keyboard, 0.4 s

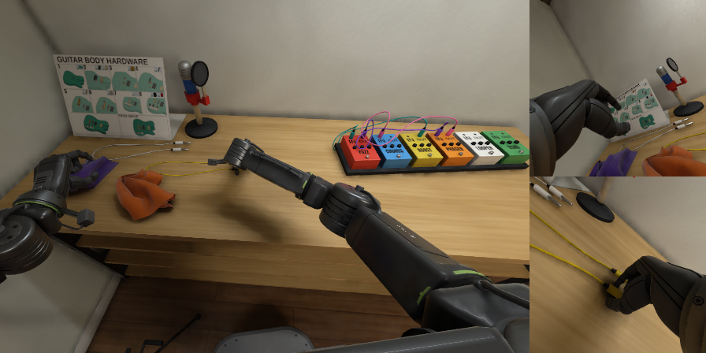R -96 544 507, -11 99 5, 0 -5 100, 12, tips 13 22 104, 13 57 105, 5 36 62, -8 34 55, -18 33 50. L -393 342 326, -3 63 78, 22 76 -61, 15, tips 13 -20 105, 13 -59 105, 6 -37 62, -8 -34 55, -18 -33 50. Base. Head -6 49. Camera 557, 0 76 65, 100 0 0

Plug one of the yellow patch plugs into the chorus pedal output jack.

R> x7 thumb 0 3 0 index 0 -3 0
